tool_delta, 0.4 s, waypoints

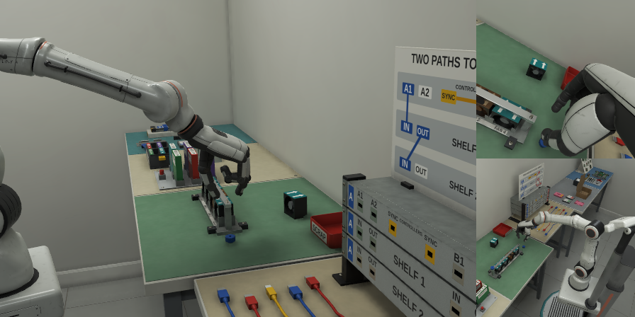R -44 400 1214, 1 99 16, 97 -4 22, 21, tips 21 37 176, 22 96 178, 9 62 105, -14 57 94, -30 55 84. Base. Camera 530, -1 25 97, 100 4 0

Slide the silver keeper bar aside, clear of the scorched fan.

R533505512500483499501t500500500i499499500m500500500r500500500l500500500 B500500500
